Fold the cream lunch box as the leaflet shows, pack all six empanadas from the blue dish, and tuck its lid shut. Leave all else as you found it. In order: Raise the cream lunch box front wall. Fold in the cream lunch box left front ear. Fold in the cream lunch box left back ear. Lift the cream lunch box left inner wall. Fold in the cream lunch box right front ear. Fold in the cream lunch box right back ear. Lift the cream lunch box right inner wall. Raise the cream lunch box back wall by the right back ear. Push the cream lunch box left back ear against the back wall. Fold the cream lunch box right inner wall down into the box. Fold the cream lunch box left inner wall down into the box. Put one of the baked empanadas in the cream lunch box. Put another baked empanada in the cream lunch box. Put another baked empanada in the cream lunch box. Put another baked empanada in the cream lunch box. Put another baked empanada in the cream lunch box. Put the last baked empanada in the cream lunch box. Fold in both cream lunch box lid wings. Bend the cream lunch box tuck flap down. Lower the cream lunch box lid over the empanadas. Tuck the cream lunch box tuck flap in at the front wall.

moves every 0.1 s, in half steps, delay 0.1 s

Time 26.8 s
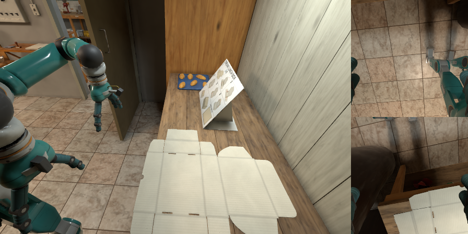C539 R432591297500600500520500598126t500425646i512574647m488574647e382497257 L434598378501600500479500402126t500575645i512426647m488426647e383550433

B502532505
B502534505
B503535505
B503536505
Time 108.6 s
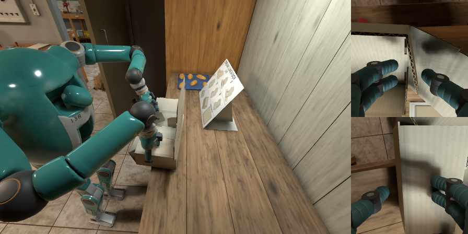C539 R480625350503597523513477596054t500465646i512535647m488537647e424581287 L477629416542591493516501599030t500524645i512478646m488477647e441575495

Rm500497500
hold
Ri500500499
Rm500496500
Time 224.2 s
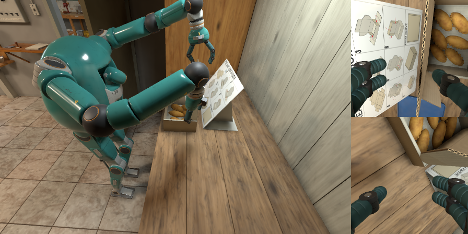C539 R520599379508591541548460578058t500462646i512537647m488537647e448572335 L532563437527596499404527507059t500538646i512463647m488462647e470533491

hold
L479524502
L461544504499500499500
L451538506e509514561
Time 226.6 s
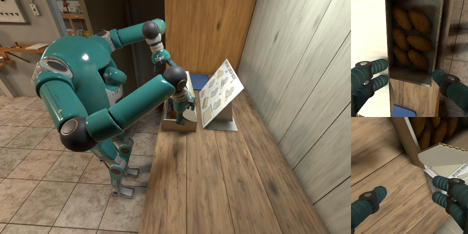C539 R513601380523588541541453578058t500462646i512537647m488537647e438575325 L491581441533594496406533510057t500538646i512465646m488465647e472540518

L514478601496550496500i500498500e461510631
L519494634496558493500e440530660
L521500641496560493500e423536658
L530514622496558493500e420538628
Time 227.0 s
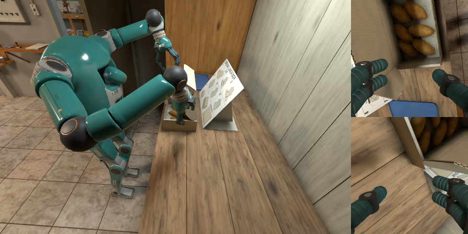C539 R513601380523588541541453578058t500462646i512537647m488537647e438575325 L495578467532592478420539546058t500538646i512464646m488463646e459544551

L542528595497556494500i500499500e433538588
L560546579497556494500
L576572571496556493500
L590592562496556493500
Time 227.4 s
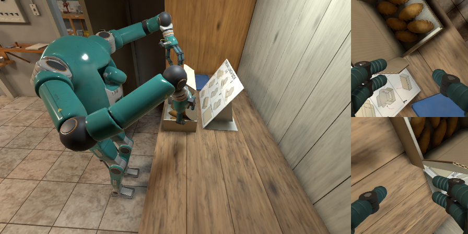C539 R513601380523588541541453578058t500462646i512537647m488537647e437575325 L505586484525590465444543570059t500538646i512463646m488463646e449554565

L591594553496552493500
L557562529498532496500
hold
L500498497
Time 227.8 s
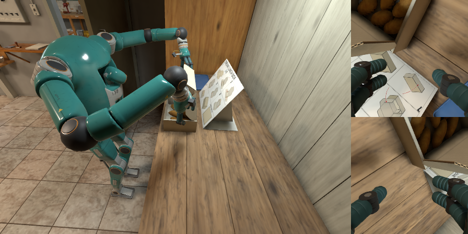C539 R514601380523588541541453578058t500462646i512537647m488537647e438575325 L521601493517588456468547582059t500538646i512463646m488463646e451563563

R499500499 L499500499501500499500
hold
L500500500
hold
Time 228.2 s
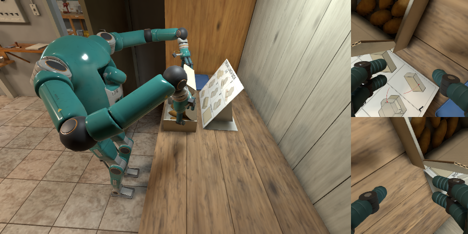C539 R513601380523588541541453578058t500462646i512537647m488537647e438575325 L520601493517588456468547582059t500538646i512463646m488463646e451563563

hold
R499500501 L497496500
hold
hold
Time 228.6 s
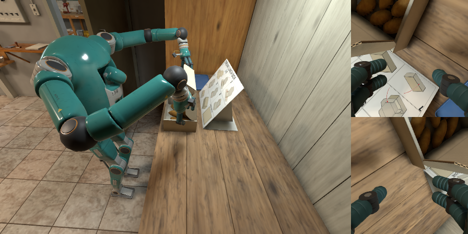C539 R513601380523588541541453578058t500462646i512537647m488537647e438575325 L520600493517588457468547583059t500538646i512463646m488463646e451563563

R500500500
hold
R521496509503506506500 L519498488496494504500
R563488526513522515500 L560492466488478516500
R579488547519530521500 L575492447484468523500
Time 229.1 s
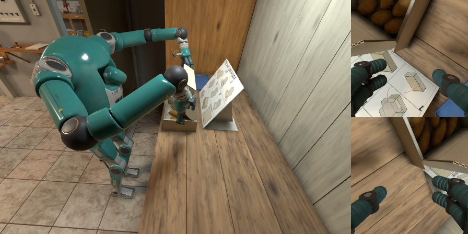C539 R517600382522588542546453575058t500462646i512537647m488537647e443574330 L523599491517588455464548580059t500538646i512463646m488463646e456564558

R551494559522526521500 L546496436481472523500
R516496565522520515500 L509496435481478518500e523506470
R491494565519514509500 L484494435483486512500e510506487
R479498563513512512500 L474496440486490512500e507508490
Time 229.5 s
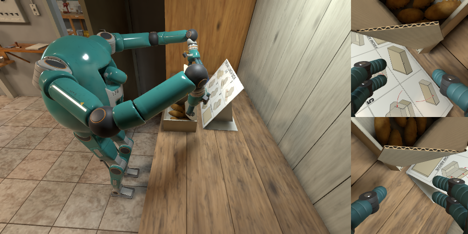C539 R526599395518583553565450557058t500462646i512537647m488537647e450576338 L531598476512583446442550564059t500538646i512463646m488463646e463565549

R479506557509512520500 L474504443491488519500
R482510554505508521500 L476510447496490521500
R487510548502500513500 L483510451500500514500
R484510537500496497500 L481512462501506499500
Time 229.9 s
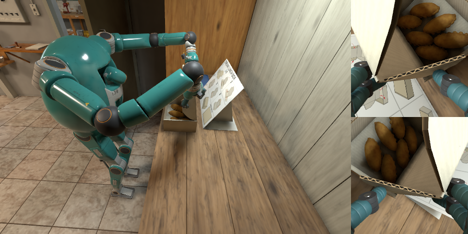C539 R522600408511582556575456549059t500461646i512537647m488537647e453578343 L525599464505581442431545557059t500539646i512463646m488463646e466567544

R469516521498496479500 L467516483501504479500
R458520507498498468500t500501500 L458520498499502466500
R455522501499498460500 L456520503497500459500
R459526503499500458500 L460524501497500459500
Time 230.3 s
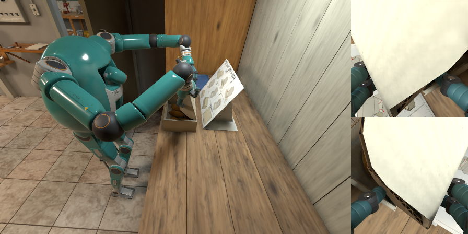C539 R515603411524580555565445552060t500461646i512538647m488537647e445584334 L518603461517580442442556559060t500539646i512462646m488463646e459569554

R462530503499500458500 L463528501497500459500
R465532502499500458500t500502500 L465532502497500456500t500499499
R468536502499500458500 L466536501497502456500
R476530502499498466500i500498500 L473528499498502468500e471524525
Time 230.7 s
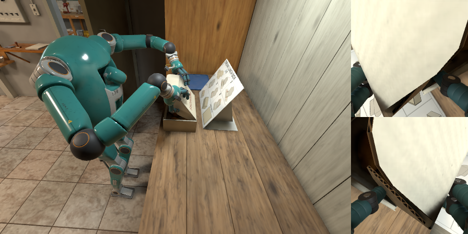C539 R507611412551567554541426553060t500461646i512539647m488537647e431593325 L510610462545567440466574557060t500539645i512461646m488463646e450574564

R487514502 L487514499498500484500t500499500e488510510
R499502501500500497500 Lt500498500
Ri500498500 Li500502500
Ri500498500 L501500499
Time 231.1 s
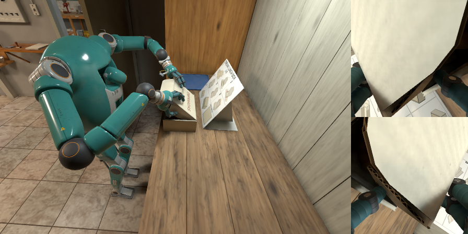C539 R505612412556563554535424554060t500461646i512538647m488537647e428595324 L508612462549563440471577557060t500539645i512461646m488463646e448575565

Ri500498500 Lt500498501i500503501
R500502497 L502496507
R500500492i500498500 L501484528
R500500486t500502500e491490489 L498458542504490507500
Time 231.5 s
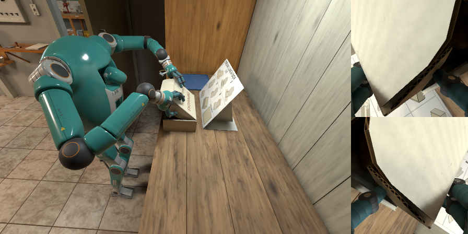C539 R505612411556564554535424554060t500461646i512539647m488537647e428595324 L508609466549564441470577557059t500539646i512463647m488463646e446573567

R500502486e488490489 L491418541511466527500t500498500i500502499
R500502489i500496500e491494492 L479402522515448542500t500500499i500500499
R500502492 L464412491520440546500i500499499
Ri500495500 L451438456518438548500t500501500
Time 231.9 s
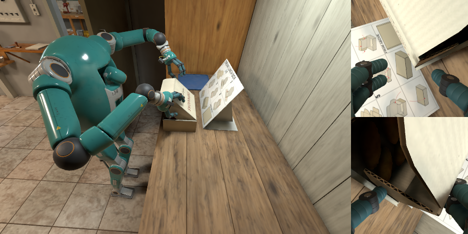C539 R505612409555564554535424554060t500462646i512540647m488537647e426593322 L503593469546581463435559548058t500538645i512464647m488463646e453559561

Ri500494499 L447454425518440548500i500499500
Ri500493499 L453474407518446542500e586448345
L474494399515456534500
Ri500493499 L493514408512464528500
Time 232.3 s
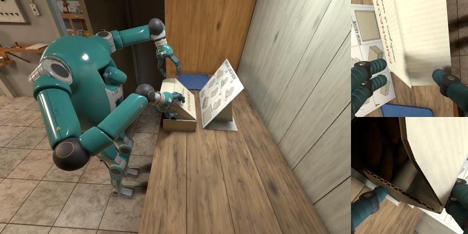C539 R505612409555564554536424554059t500462646i512539647m488537647e426593322 L493587451528596490407529520059t500538646i512463646m488463646e471549530

L501528424509470522500
L504534446506480522500
Ri500493499 L505536474504490525500
L505534494501498528500
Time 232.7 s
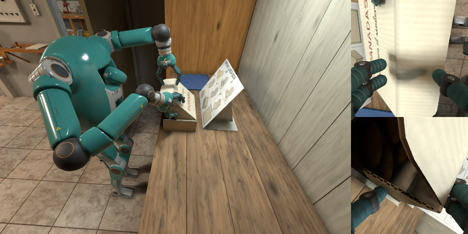C539 R505612409555564554536424554059t500462646i512538647m488537647e426593322 L493595439507600500400507506059t500538646i512463646m488463646e475552513

L506534503499500530500
R507496493497494500500t500500499i500493499 L504528501499500524500
R526482478489482500500 L503514500
R556484473479470502500i500499500 L500504500
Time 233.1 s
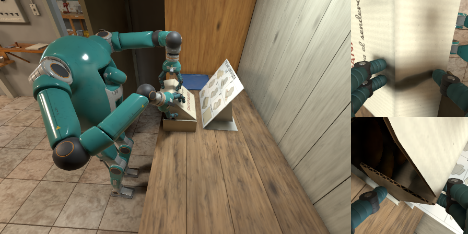C539 R509610405550567554531427562056t500462645i512532646m488537647e428590322 L494599439493600500400493506059t500538646i512463646m488463646e476556510

R587508486473460502500t500499501i500504501
R603534501472456504500i500505501
R596546506472458504500
R585550503473462502500
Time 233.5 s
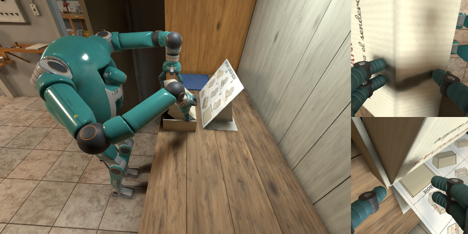C539 R527617405532578553513441580059t500461646i512536647m488537647e446585336 L494600440494600500400494506059t500539646i512462646m488462646e476556510

R575554502477466501500 L500502500500500497500
R548568501480474501500 L500512500499500475500m500500501
R521580501484482499500 L503526500499500452500
R499560499 L508532500499500452500
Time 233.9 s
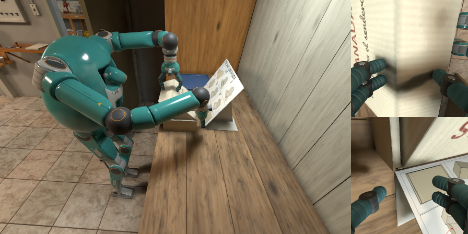C539 R538631406521586547495453588059t500461646i512537647m488537647e456586351 L495602440512599499401513506060t500539646i512462646m488462647e475556514

R489528498497498500500 L516534498499500463500
R491510497 L525534499m500500499
L534534499500500500500
L531532499500500508500
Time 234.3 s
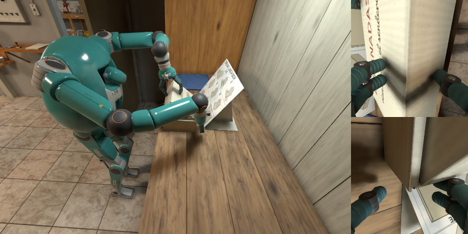C539 R536635405520587546494454589059t500461646i512537647m488537647e455588351 L500610439526596499404526506061t500541646i512463646m488462646e475559515

L520530499499500510500
L506530500t500497499e500510500
Ri500501500 L493530499500500500500t500497499m500501500
L487532499500500497500t500492499i500504500m500504500
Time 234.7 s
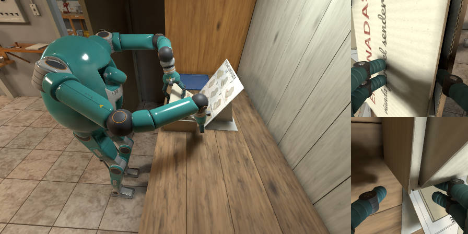C539 R536635405520587546495454589059t500461646i512536647m488537647e455588351 L501615439524597498403524506065t500543645i512461646m488461646e475562515

Ri500502500 L486534500i500505500
L493522499
Li500506500m500505500
Ri500502500
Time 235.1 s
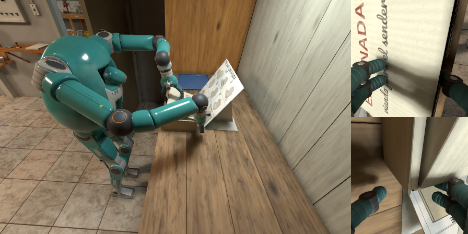C539 R536635405520587546495454589059t500461646i512537647m488537647e455588351 L499618439526597498404526505063t500542645i512461646m488461646e475564515

L500506500
L499506499
Ri500503500 L490500499500500508500
L480496501502502518500
L475500501502502532500
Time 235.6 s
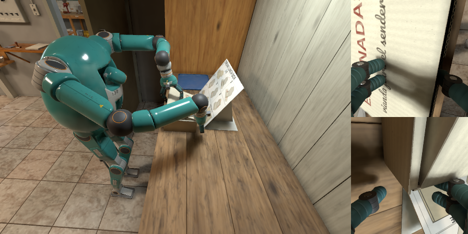C539 R536635405520587546495454589059t500461646i512538647m488537647e455588351 L497618439519598499402519506060t500538645i512461647m488461646e475564515

L472510501501500542500t500495500
L475518501503500538500t500496500m500506500
L480522501502500527500t500504500i500499500m500499500
L483522500
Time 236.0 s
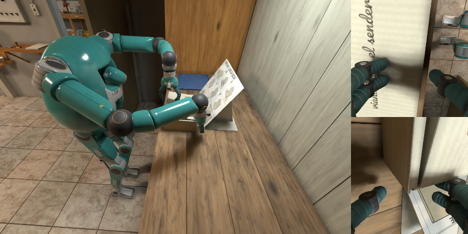C539 R536635405520587546495454589060t500461646i512539647m488537647e455588351 L492621440497600500400496506055t500536645i512462646m488465646e476567513

Ri500501500 L489516500
Ri500499500
L499502499500500503500i500502500
Lt500500501
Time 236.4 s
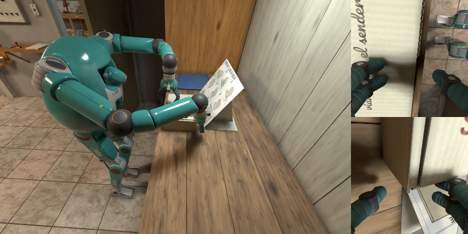C539 R536635405520587546494454589060t500461646i512538647m488537647e455588351 L491622440496600500400496506060t500538645i512460646m488463646e475568513

Li500503501
R500500500 L500500500500500500500
Li500504500
Li500504500
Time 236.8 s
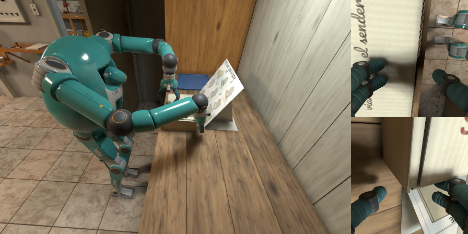C539 R536635405520587546495454589060t500461646i512538647m488537647e455588351 L491622440496600500400496506059t500538646i512462647m488463646e475568513

Ri500499500
hold
R500498500
R501496499 L497502500
R503494500500500497500 L497506500
L497512500i500500499
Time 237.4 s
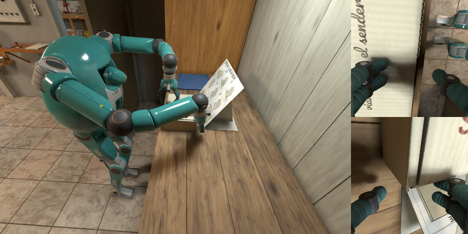C539 R536634405520587546494454589059t500461646i512538647m488537647e455587350 L491622440496600500400496506058t500538646i512464647m488463646e475568513

R500500500 L497514500
hold
L500506500i500500501
Li500499501m500500501
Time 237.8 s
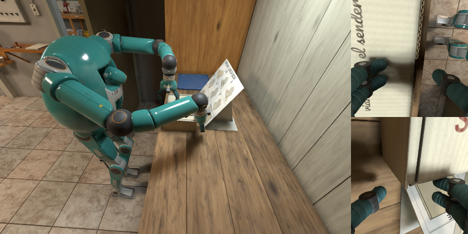C539 R536634405521586546494454589059t500461646i512538647m488537647e455587350 L491624440496600500400496506058t500538646i512464646m488463646e475569513

L500504500500500503500
hold
hold
R500500500 Li500498501
L500504500
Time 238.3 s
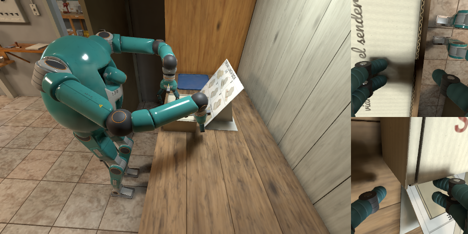C539 R536634405521586546494454589059t500461646i512538647m488537647e455587350 L491624440496600500400496506058t500538646i512464647m488463647e475569513

R508486497 L500490500i500497501
R522466494 L500470500501502501500i500497500
R518432487 L500456503501516499500i500499500
R501400476 L499456507501534496500
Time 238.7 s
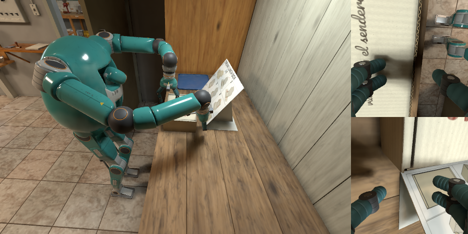C539 R539626404521586546494454589059t500461646i512538647m488537647e457583351 L490619440496600501401496511060t500538646i512461647m488462647e476566513

R484398468496500499500 L498462517503550494500i500501500
R474418467492500500500 L494464530505560494500
R457444467484502502500 L493466545505562494500
R438458469479502502500 L492468561504562493500
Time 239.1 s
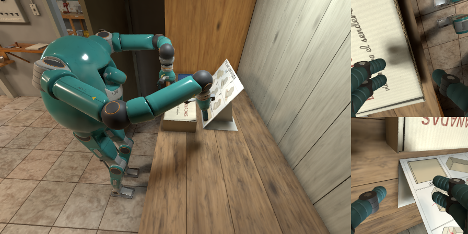C539 R533608397522589540495460592059t500461646i512538647m488537647e455574344 L489610446502600505414500551059t500538646i512462647m488462647e475561518

R416470470477500501500e463470440 L488468577504564493500
R397476472476500499500 L484470587504564493500
R376480471475500501500 L483474600505564494500
R359486472476500502500 L483476611505564494500
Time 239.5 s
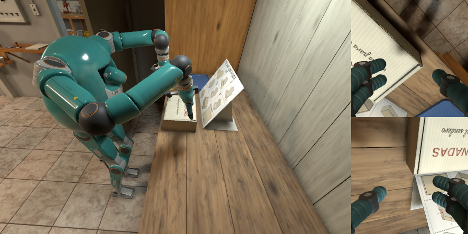C539 R511602390522595522495478597059t500461646i512538647m488537647e444568330 L487604466511599505448502586059t500538646i512462647m488462647e469557537

R341492473476502502500 L481478622505562494500e428476620
R325494475476502502500 L480482632505562494500
R372498484483500503500 L484488595504544496500
R446502493 L493496540
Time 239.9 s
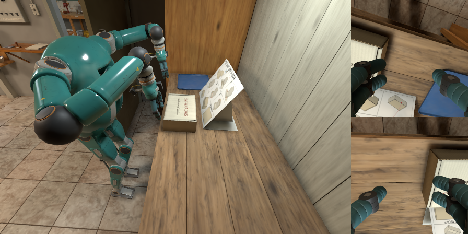C539 R478600385523597506496494600059t500461646i512538647m488537647e430561318 L483600491518598501488501599059t500538646i512462647m488462647e452553562

L503500503501504501500
R504502498
hold
hold
